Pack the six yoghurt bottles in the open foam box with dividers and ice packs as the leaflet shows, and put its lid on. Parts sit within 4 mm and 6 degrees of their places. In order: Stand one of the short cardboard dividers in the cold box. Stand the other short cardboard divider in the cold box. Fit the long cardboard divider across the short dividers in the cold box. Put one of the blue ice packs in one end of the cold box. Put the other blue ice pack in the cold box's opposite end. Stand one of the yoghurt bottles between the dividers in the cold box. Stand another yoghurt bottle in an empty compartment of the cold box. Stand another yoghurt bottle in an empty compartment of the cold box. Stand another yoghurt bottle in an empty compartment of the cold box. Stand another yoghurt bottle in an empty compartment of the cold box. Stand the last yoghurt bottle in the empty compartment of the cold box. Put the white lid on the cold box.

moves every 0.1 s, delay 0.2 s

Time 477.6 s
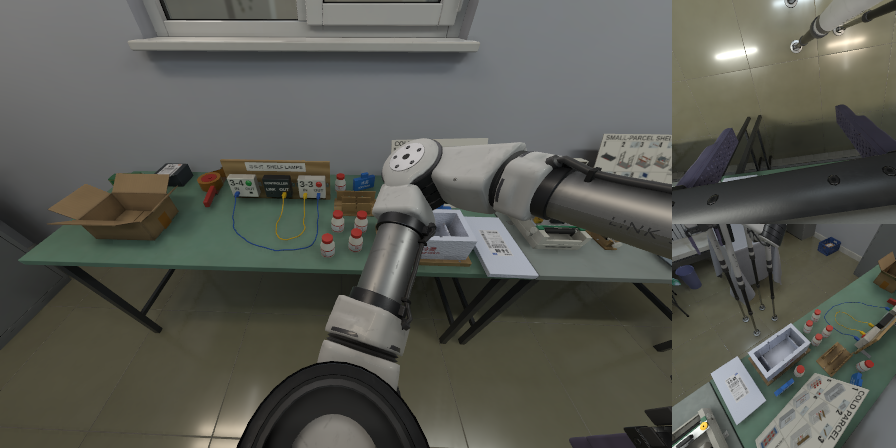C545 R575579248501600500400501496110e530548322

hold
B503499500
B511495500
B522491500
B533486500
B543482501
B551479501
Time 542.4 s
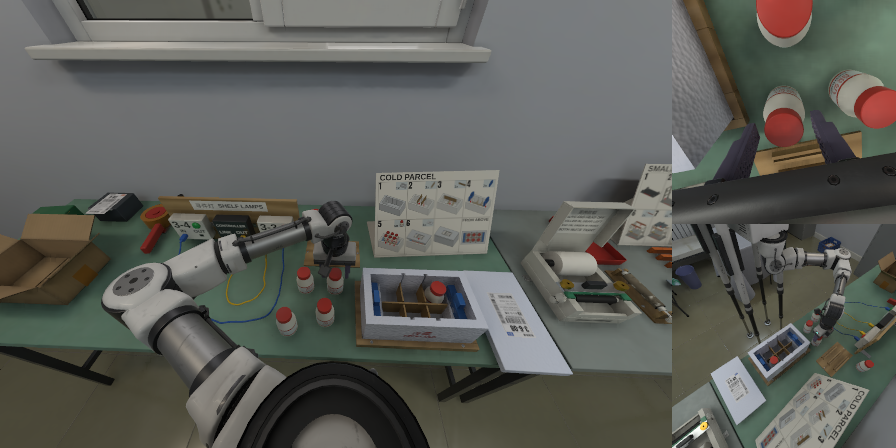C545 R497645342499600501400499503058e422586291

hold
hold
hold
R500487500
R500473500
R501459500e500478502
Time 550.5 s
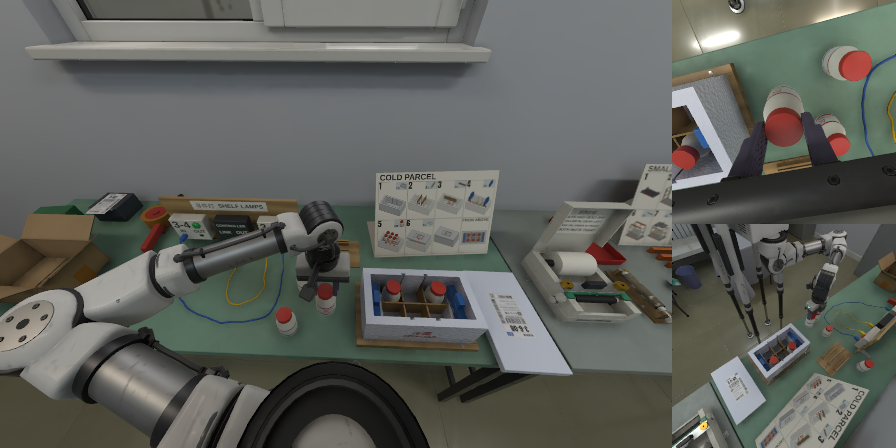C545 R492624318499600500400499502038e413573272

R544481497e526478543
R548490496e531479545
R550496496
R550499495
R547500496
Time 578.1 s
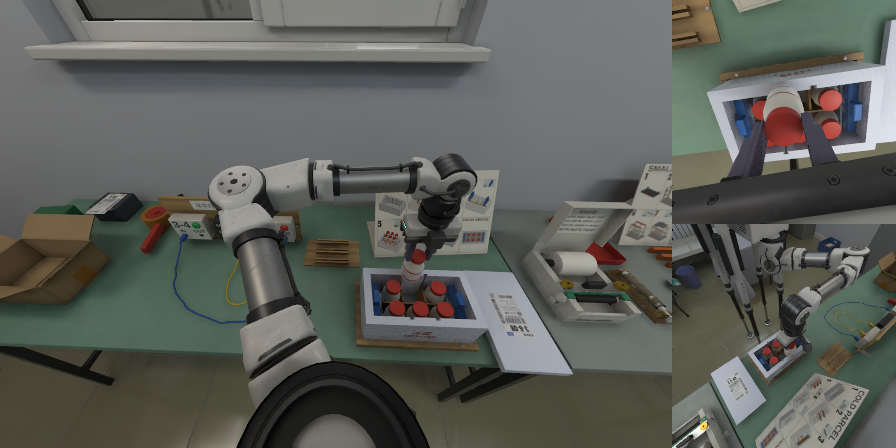C545 R550612332499600501600500504038e460559323

hold
hold
hold
R500509499
R500519499
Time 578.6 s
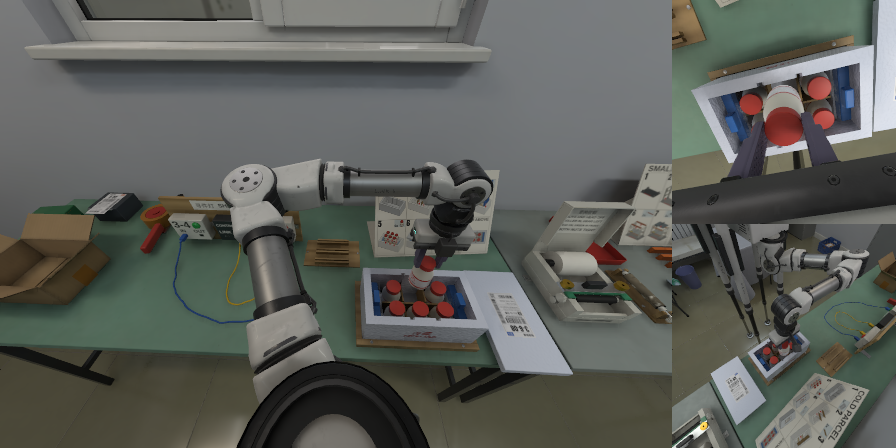C545 R553612329499600501600501497038e463560324

R499528499e498512502
R499532500e498514502
R500532499e498514502
R500531499e499514502
R500530500
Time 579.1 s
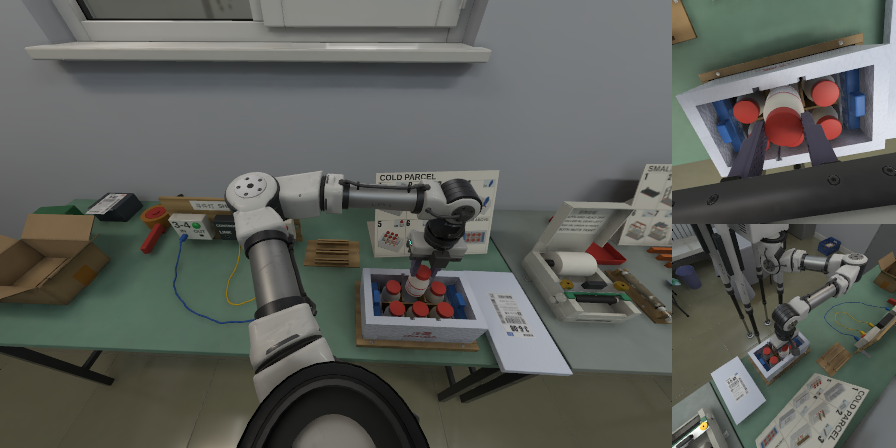C545 R553623329499600501600501498038e462565325

R500529500
R500523500
R500516500500500499511
R500507500
hold
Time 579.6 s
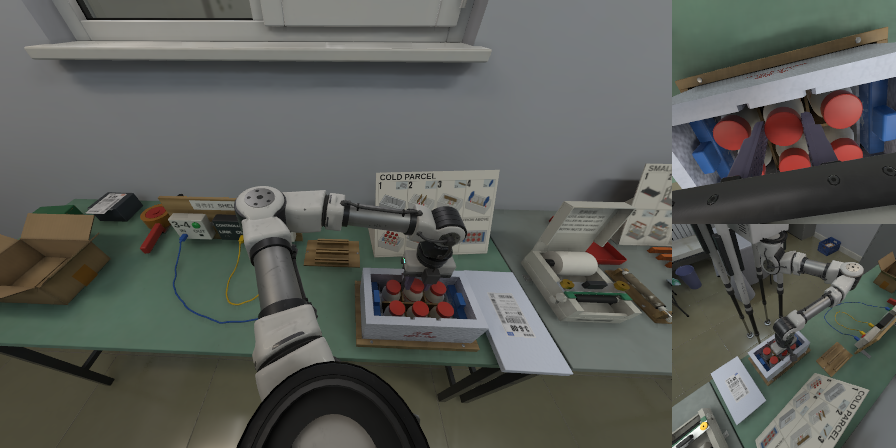C545 R553639328499600501600501498038e463573326

hold
hold
hold
R500489500500500501540
R500477501500500501540e499485499
R500468501500500500540e500481498
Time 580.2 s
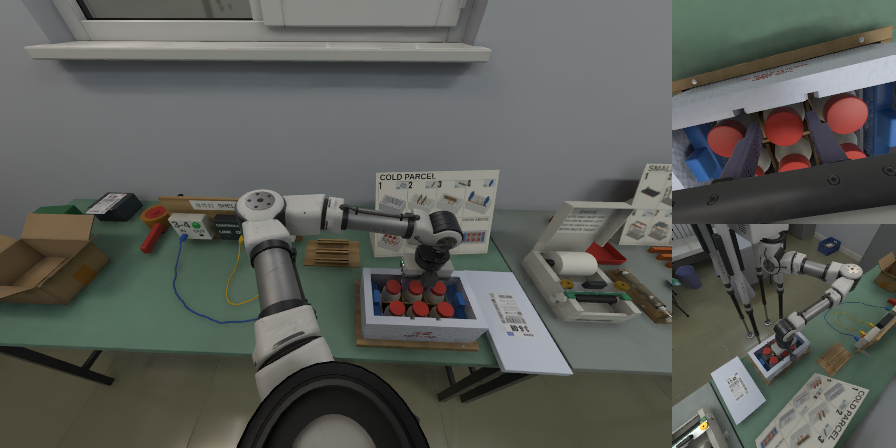C545 R553641329500600501600500498049e463574326

R500466500500500500533e498483498
R500472500e499486498
R500481500
R500490501
hold
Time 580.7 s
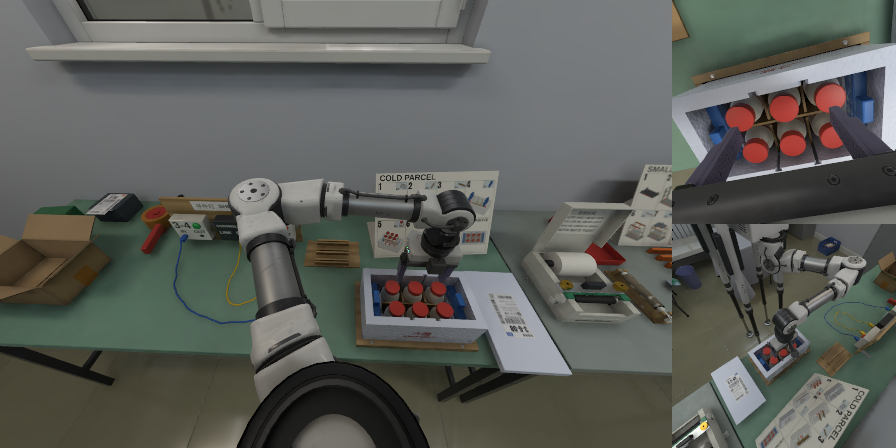C545 R553627329500600501600500497104e462566326

hold
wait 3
B499499500
B495496500
B491492500
B486487500
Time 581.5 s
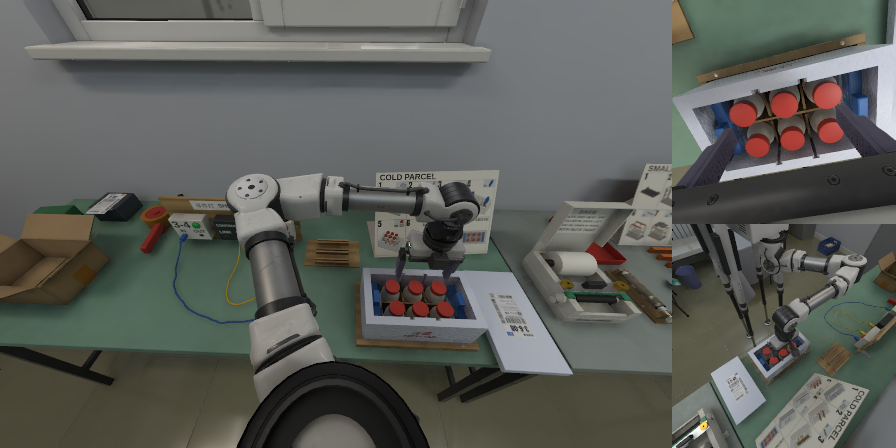C545 R553624329499600501600501497110e463565325

B481483500
B476479500
B473475500
B469471500
B465468499
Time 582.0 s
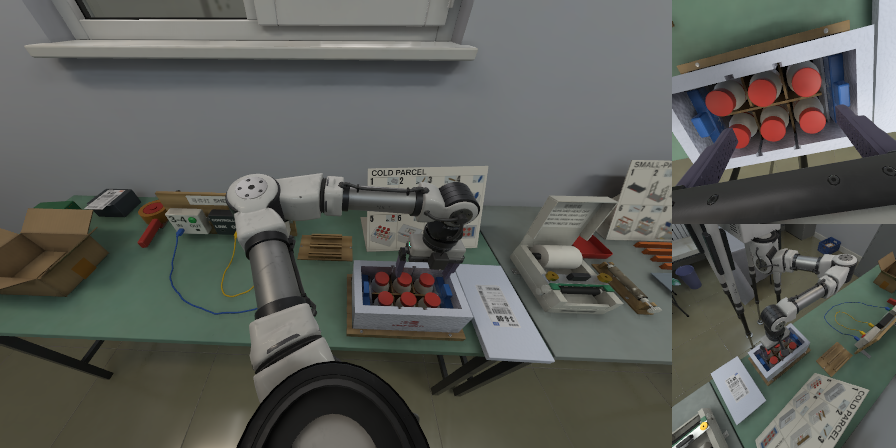C545 R553624329499600501600501497110e463565325

B461465499
B459463500
B457460500
B455458500
B453457500
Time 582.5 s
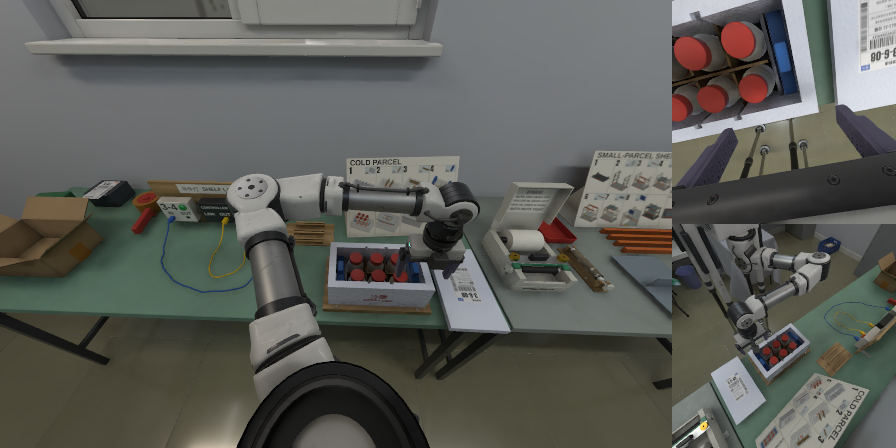C545 R553624329499600501600501497110e463565325

B451456500
B451456499
B451455499
B451455499
B452456500
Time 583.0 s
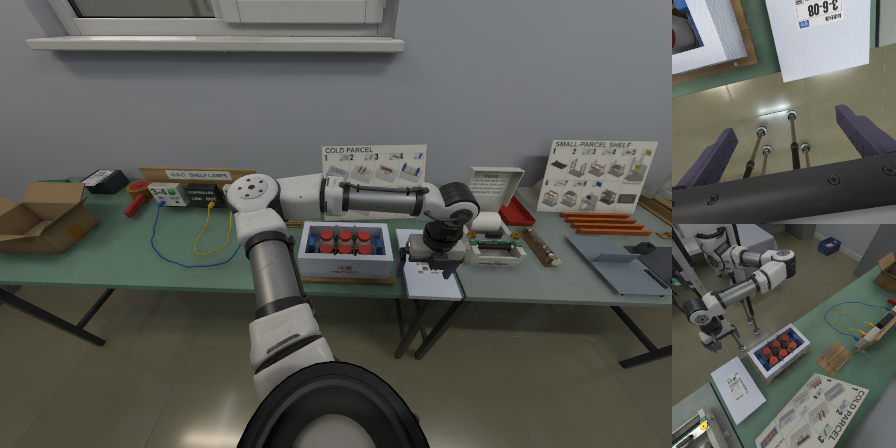C545 R553624329499600501600501497110e463565326

B453458500
B455459500
B458461500
B460463500
B463466499
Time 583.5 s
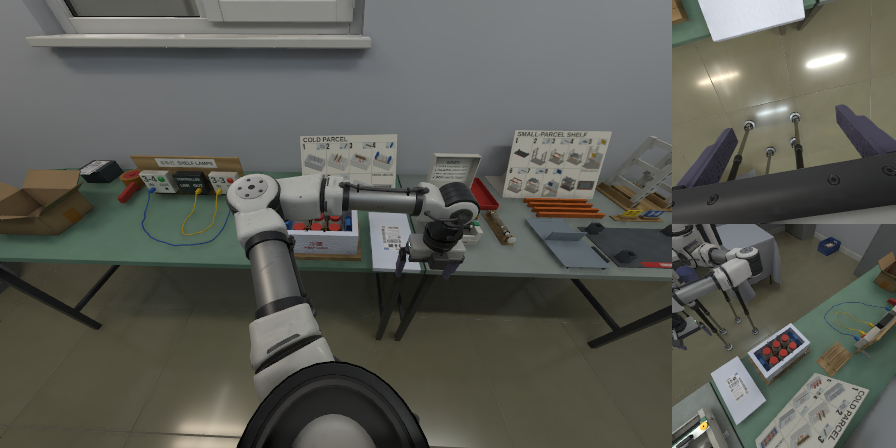C545 R553624329499600501600501497110e463565325

B466470499
B471473500
B475477500
B479480500
B483485500
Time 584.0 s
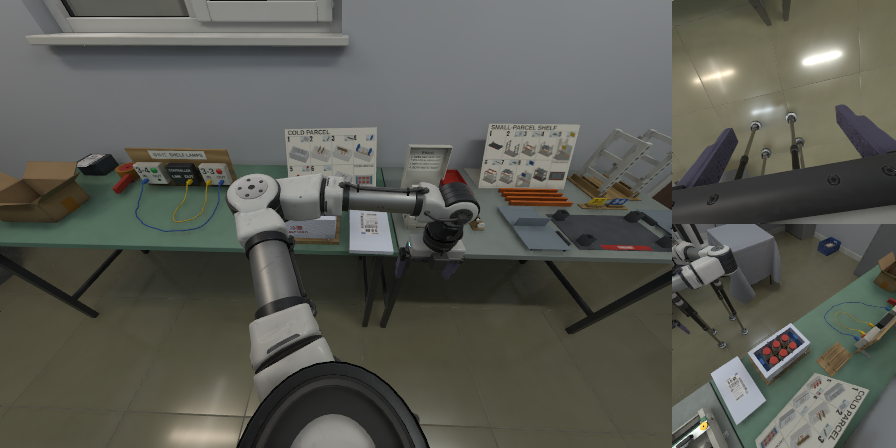C545 R553624329499600501600501497110e462565326

B487489500
B492493500
hold
hold
hold
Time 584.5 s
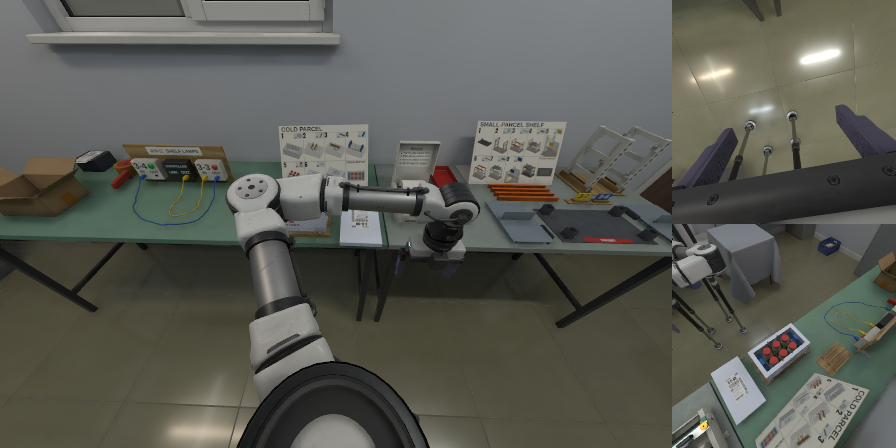C545 R553624329499600501600501497110e462565326

hold
hold
R499500503504499500500
R497500508508498500500
R490499520512496500500
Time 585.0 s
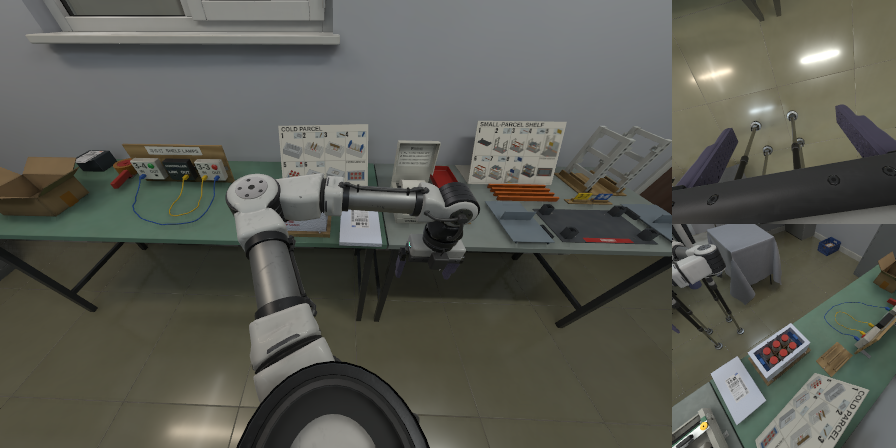C545 R553624329499600501600501497110e462565325

R484500533515495500500
R478501543515495500500e481491489
R476501547514496500500e481494489
R476501547515496499500e482497489
R477502545517495499500e485497490
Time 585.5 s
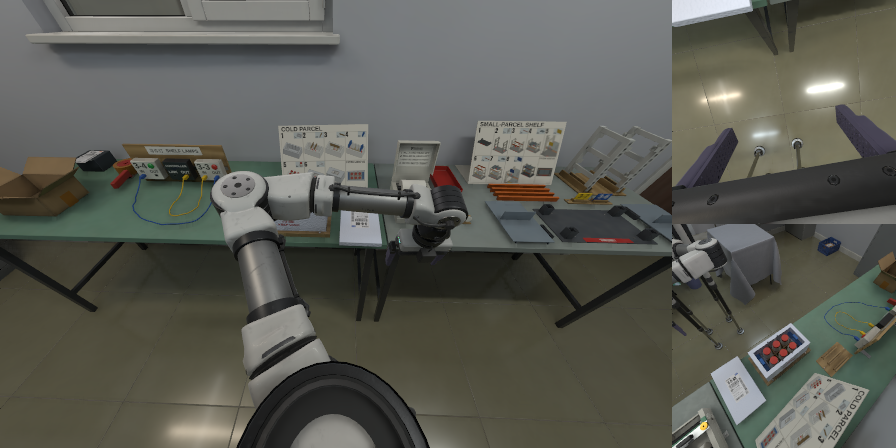C545 R547624342498597522600501505110e457561322

R478504542518494500500
R480509538518494500500
R483518534518495500500
R486525530518495500500
R487531526518494499500
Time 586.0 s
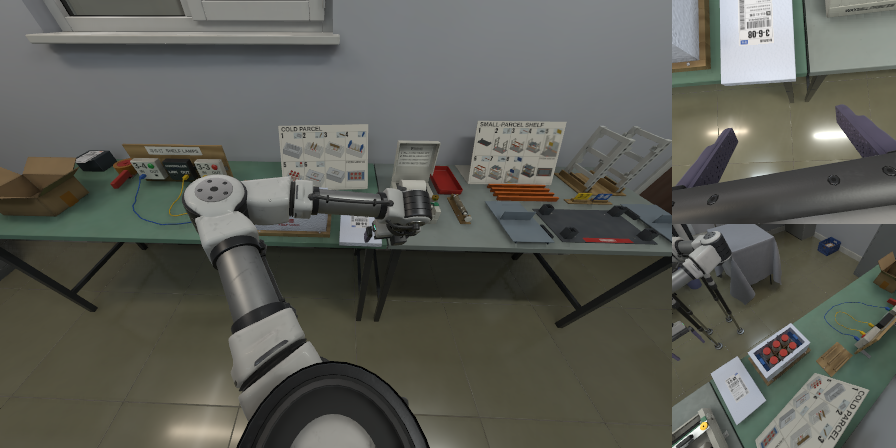C545 R534626365495586550599498514110e449561317

R488535524518494499500
R489536522517495500500
R490533519515496500500
R493525514512497500500
R495516510508497500500
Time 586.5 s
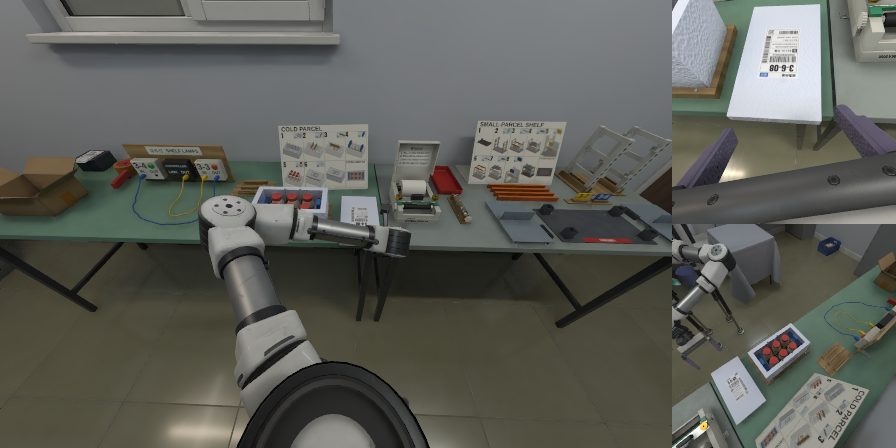C545 R527642380489566574597492522110e449573319

R498508505504498500500e505505503
hold
hold
hold
R498508504501500500500
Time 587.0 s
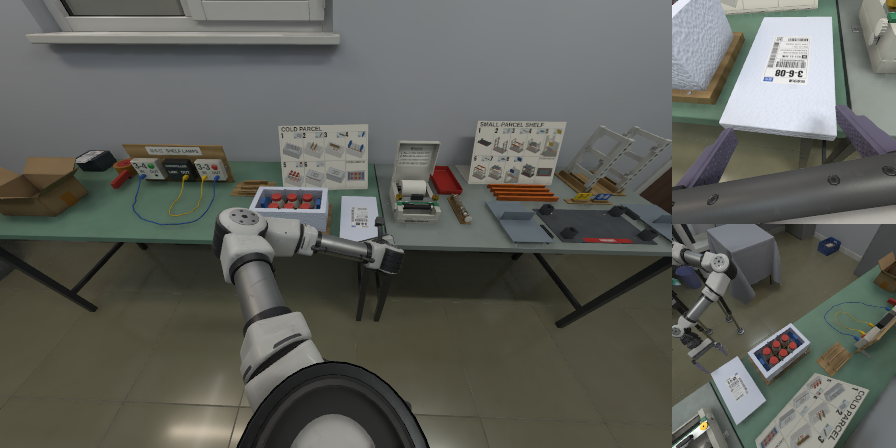C545 R524649384485556582596489525110e451580321

R497515507
R498516507501499500500
R498513505501499500500
R500510502
R501506501
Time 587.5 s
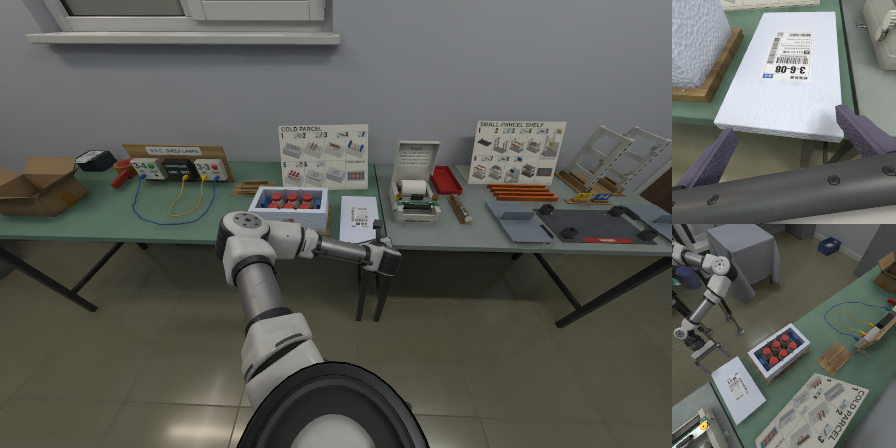C545 R524654386485555582596489525110e452583321

R503504501
R504504500
hold
hold
hold
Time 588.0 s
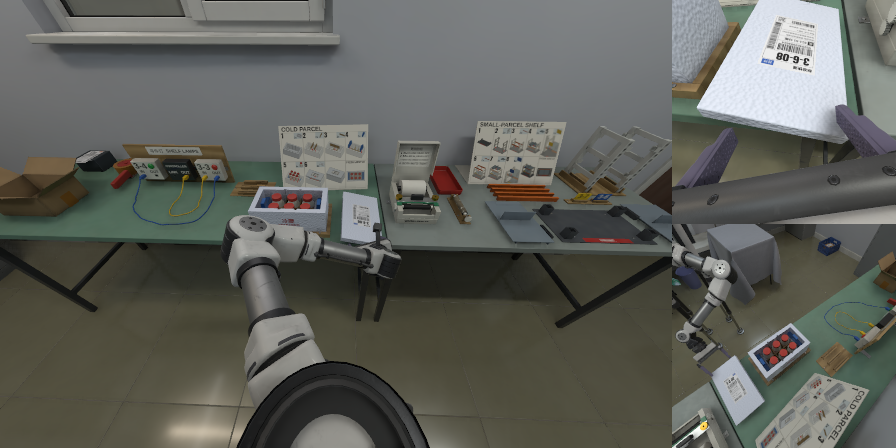C545 R524658387485554583596488526110e453586322

hold
hold
hold
hold
R502501501500501498500
R504502501501502496500
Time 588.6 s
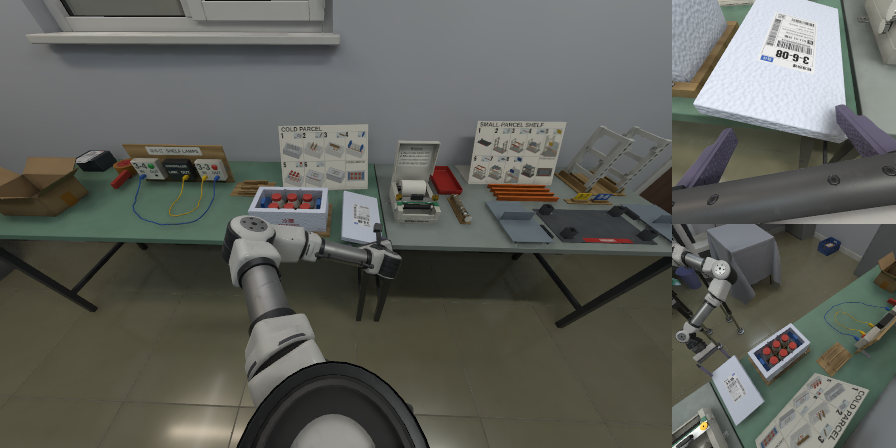C545 R525658387485554582596488526110e453586322

R503502503500506496500
R501502504500510497500
R499501505500511498500
R500501504501509498500
R500497505503502497500
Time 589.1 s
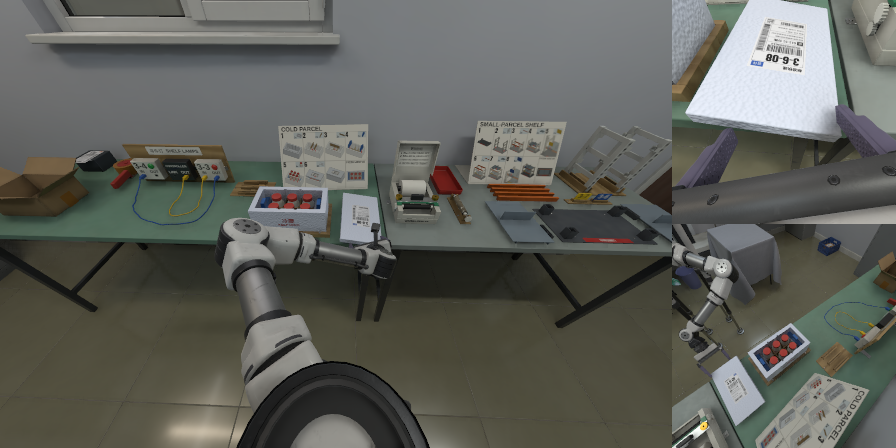C545 R526658388495554584597483517110e450586320

R500493505506496496500
R499489506510492494500
R499487507512490492500
R498486507511489490500
R498487507509489489500e504515500
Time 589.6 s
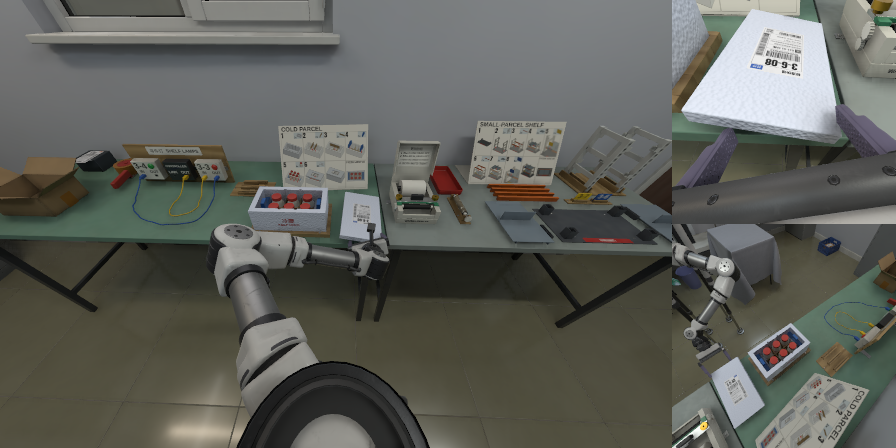C545 R525656391499547588596475514110e447589317

R497488507508489488500
R497488506508489487500
R496489505507489487500
R496489505507489487500
R495489505507489487500
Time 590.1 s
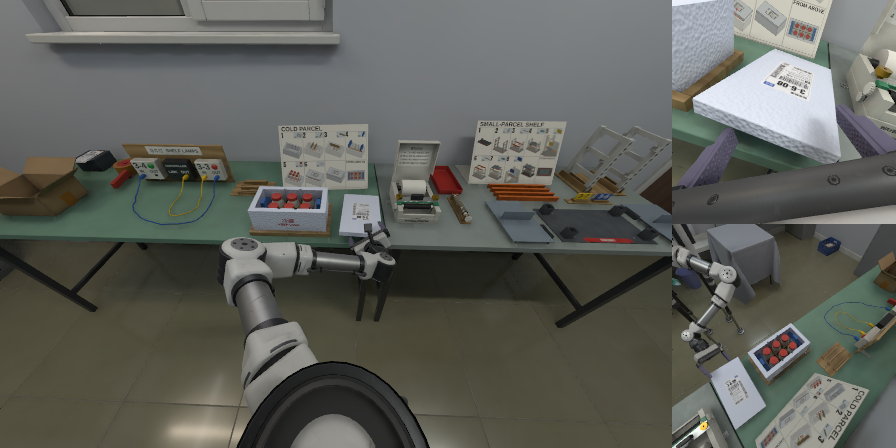C545 R524649394489533594584453526110e448598316

R495490504507489486500
R495491503506490486500
R494492502506490486500
R493493502506490485500
R493493502506491485500
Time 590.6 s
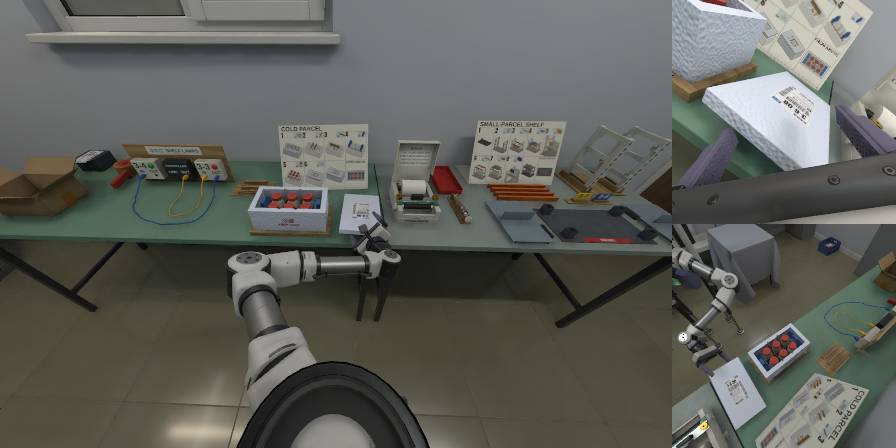C545 R521644396477525594563430534110e450607315

R493494501506491485500
R493494501506491485500e503512496
R492495500506491485500
R492494500506491485460
R492496500505490485460
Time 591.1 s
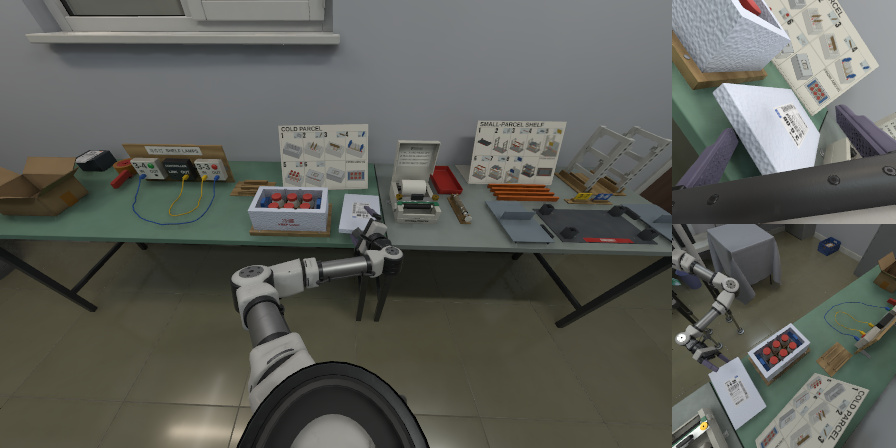C545 R517641397468523592535413534110e451616312

R492496500505490486460
R493497499505492488460
R495498499504494490460
R497498500502497495460
R499499500501499499460
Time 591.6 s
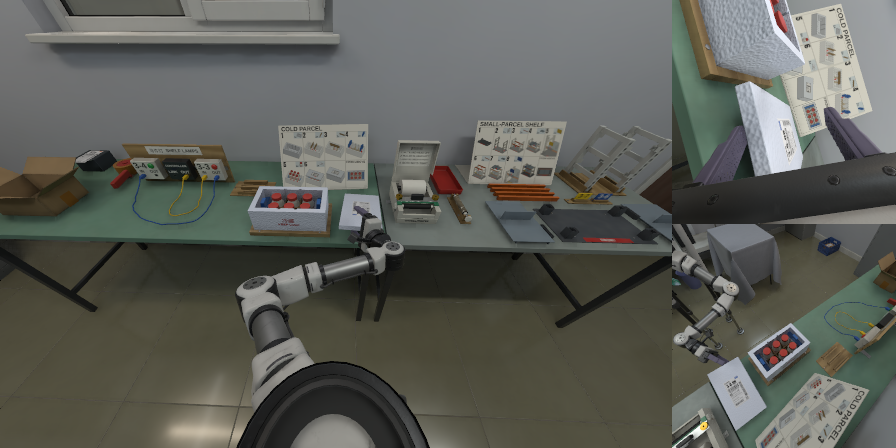C545 R513638396459523588505404528079e454623309

R500499500500500500463
hold
R500500500
hold
R500499499501500500500
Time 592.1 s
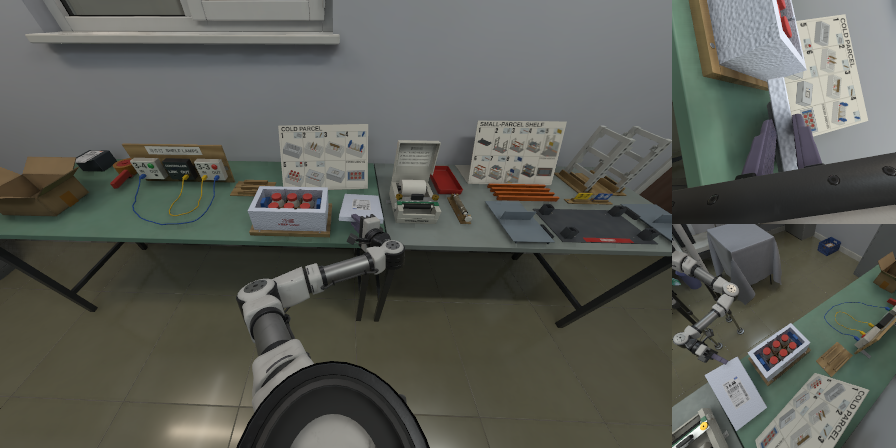C545 R512638396457524587500403526019e454624308

R500490496506500500500
R500479493510500500500
R500471491514500500500e494493501
R500469490516500500500e494492501
R499474491514500499500e496494501
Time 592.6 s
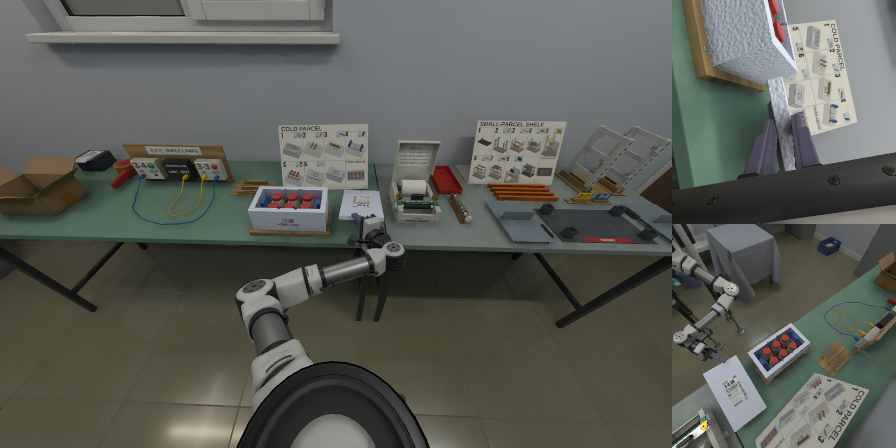C545 R512634395457517589500402519017e453624308

R499482494509500499500
R500491497504500500500
hold
hold
R500500500501500500500
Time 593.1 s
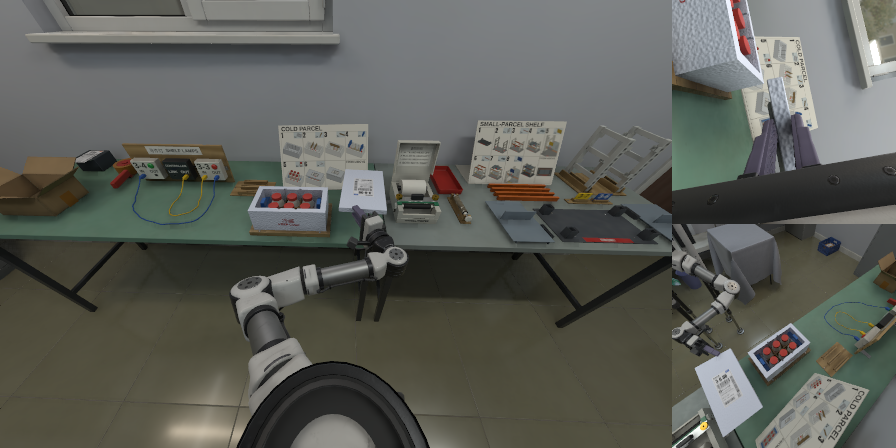C545 R512622391458499591500400499017e451621308

hold
hold
hold
B501503500
B502508500
B503513500
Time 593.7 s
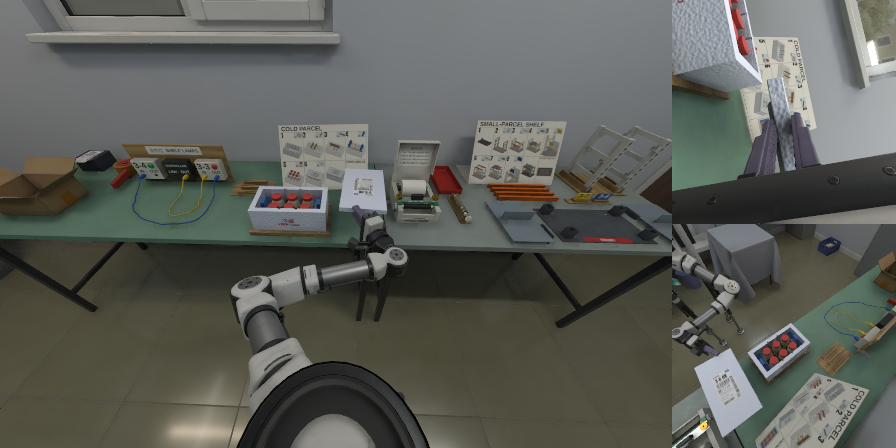C545 R512622391458498591500400498017e451621308

B503518501
B504523501
B505528501
B506532500
B507535500
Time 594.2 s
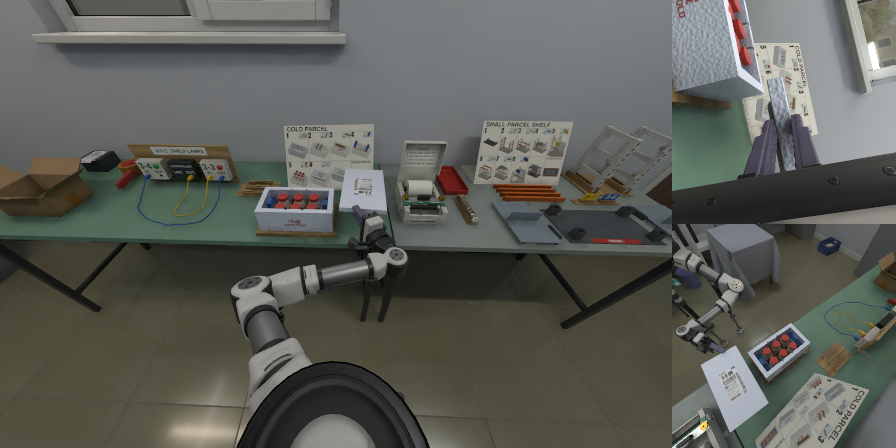C545 R512622391458498591500400498017e451621308

B507538501
B508540501
B508542501
B508543501
B508544501
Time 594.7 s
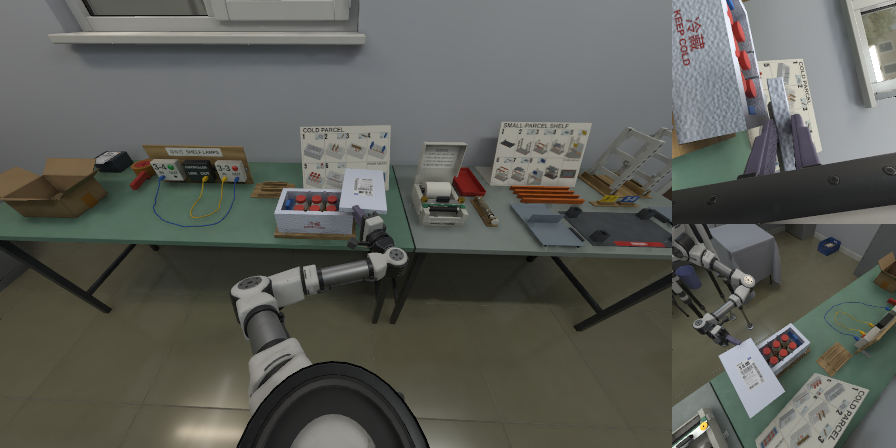C545 R512622391458498591500400498017e451621308

R500500500 B508543501
B508542501
B508541501
B507539501
B507535501
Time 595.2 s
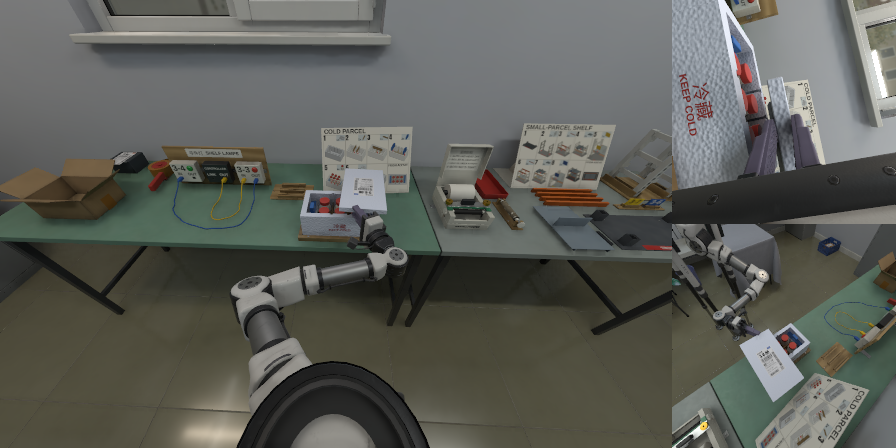C545 R512622391458498591500400498017e451621308

B506532501
B505528500
B504523500
B504518500
B503514501
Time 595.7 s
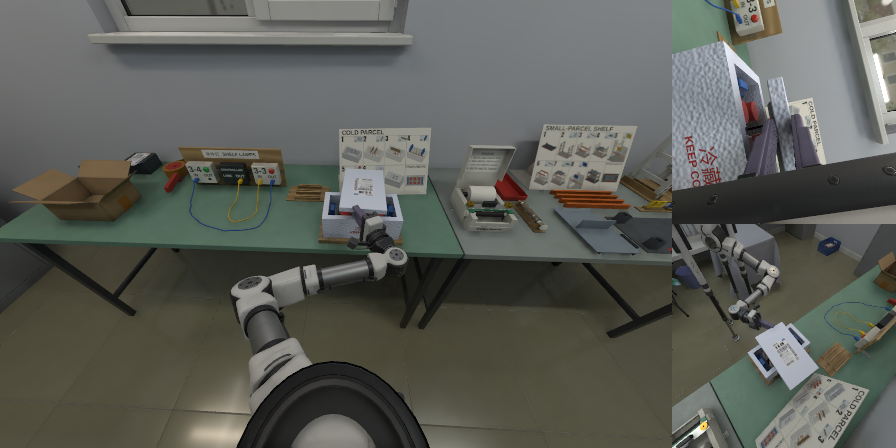C545 R512622391458498591500400498017e451621308

B502509500
hold
hold
R500500501500501500500
R496500503500505500500
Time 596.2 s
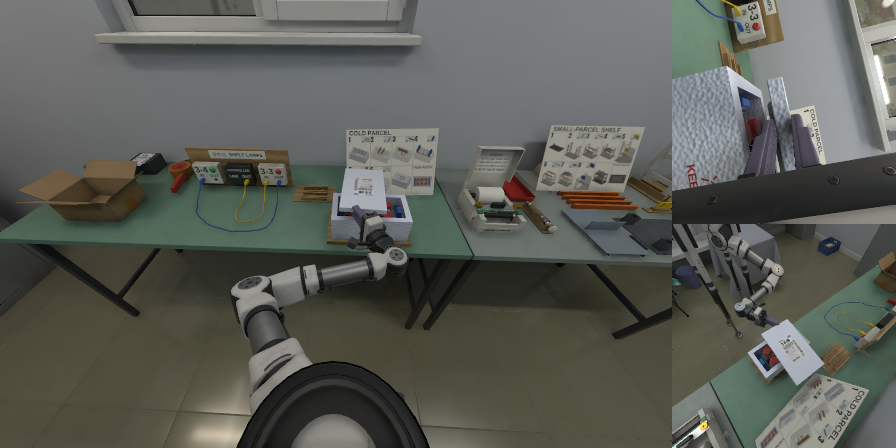C545 R512622391458498591500400498017e451621308

R492500506500511500500
R489500509500516500500
R488500510500518500500
R488500510500519500500
R488500511500520500500
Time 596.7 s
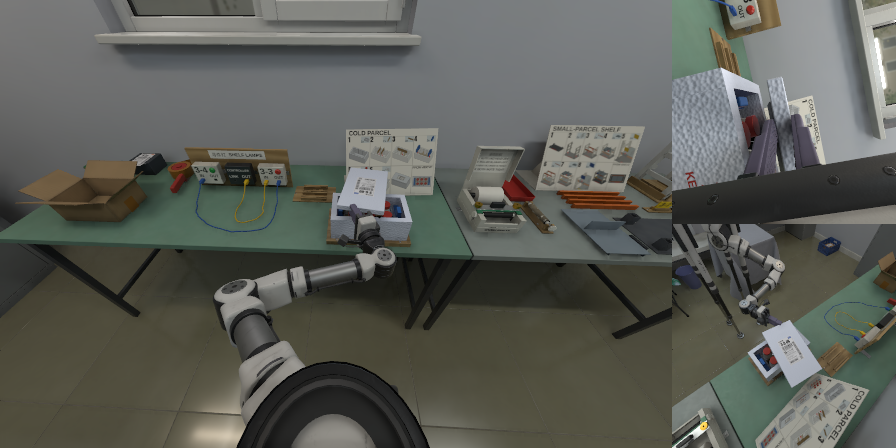C545 R509622394471498596500400498017e442618303

R489501511500520500500e469475476
R489501511500520500500e474475478
R490501512500520500500
R491501512500520500500
R492501512500520500500
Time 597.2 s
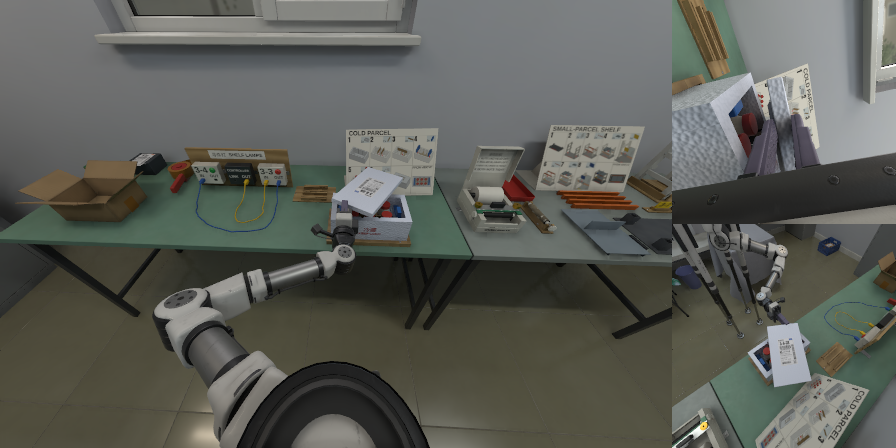C545 R503622400506498600500400498017e426606290

R492501512500520500500
R493500513500520500500
R494500513500520500500
R494500514500520500500e532571488
R492502513500520501500e539562500
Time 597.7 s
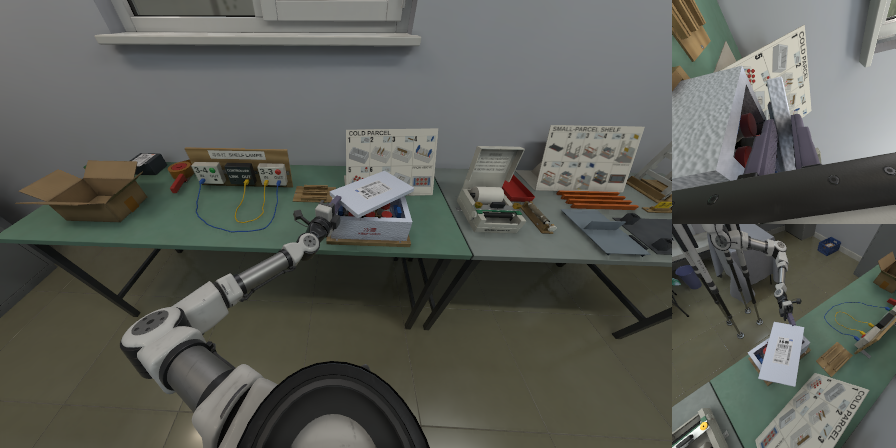C545 R498622407542498591499400498017e421609281

R494502512500520500500e535536515
R494502512500520500500
R495501513501520500500
R494502514501519500500
R495502514500518500500
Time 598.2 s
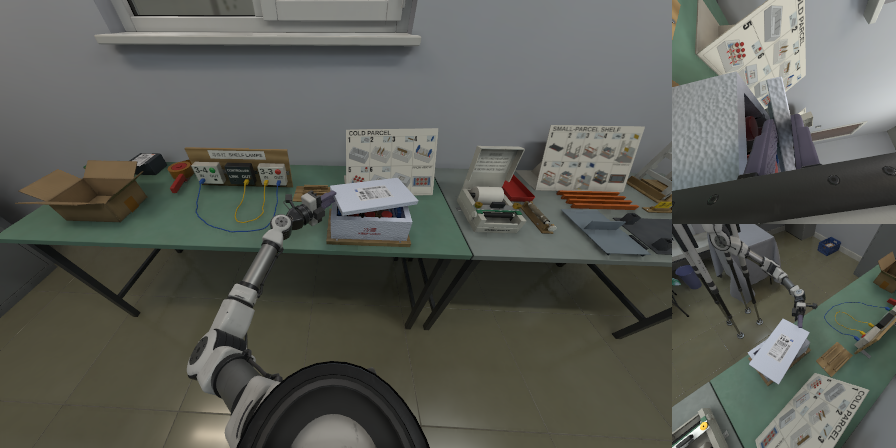C545 R494624414572499570500400500017e437632284

R495501513500517500500
R496500511500514500500
R497500508500509500500
R498501504499504500500
hold
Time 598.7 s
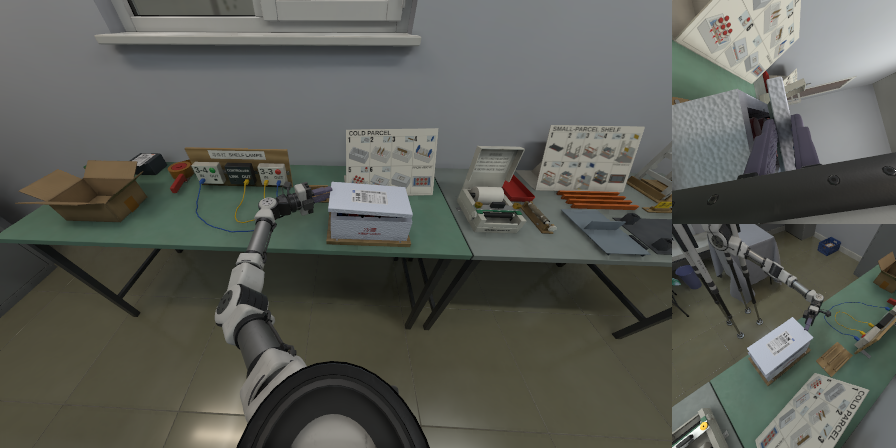C545 R492624421590499543499400499017e446620305

hold
R500500500500500500500
hold
R500500499
R498504497500497499500
R497509496500495498500
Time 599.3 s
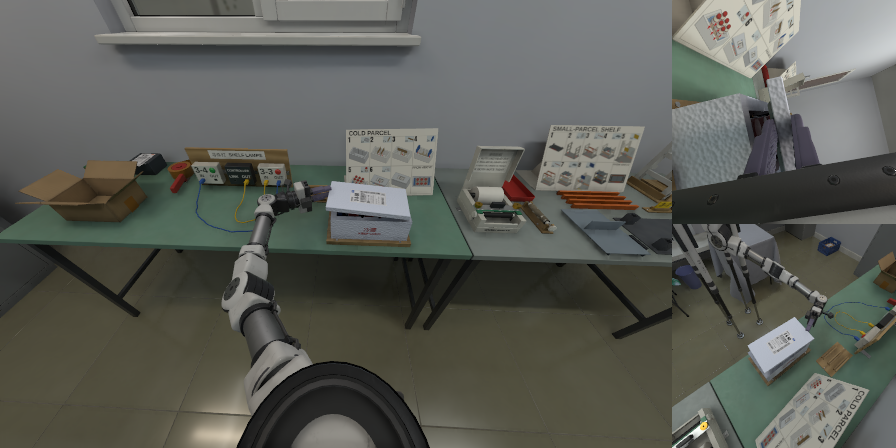C545 R492625422592499540499400500017e449618309

R496511497499495497500
R498509498499497498500
R499509499
R500508499500499500517
R500505500
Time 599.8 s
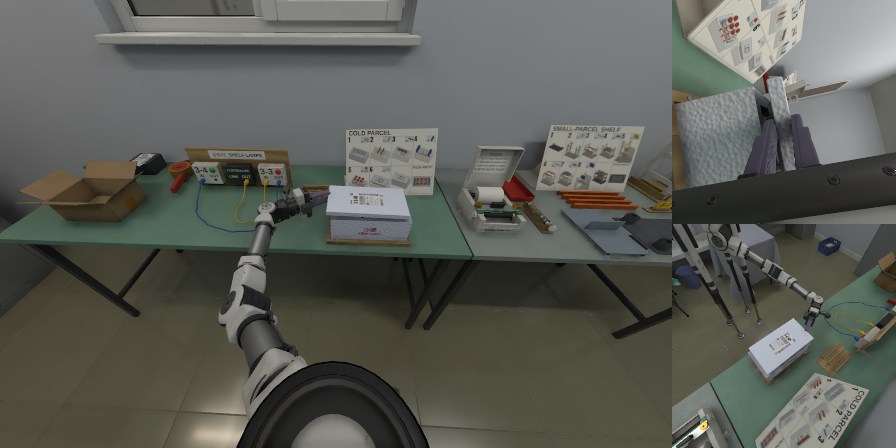C545 R490629420589497545496400500017e447623303

hold
hold
hold
hold
hold
